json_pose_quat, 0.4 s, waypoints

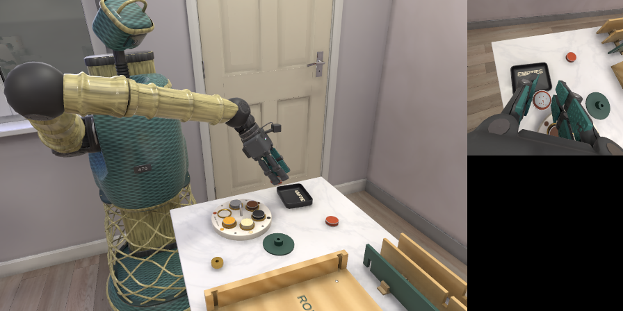R 495 394 113, 30 46 -83, 83 -56 -1, 34. Camera 1235 9 574, -86 28 -43, 33 94 -6
{"arm": {"position": [0.495, 0.394, 0.113], "rotation": [0.141, -0.847, -0.447, -0.252], "gripper": 0.034}}

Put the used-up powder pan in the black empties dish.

{"arm": {"position": [0.492, 0.452, 0.101], "rotation": [0.210, -0.740, -0.580, -0.268], "gripper": 0.026}}
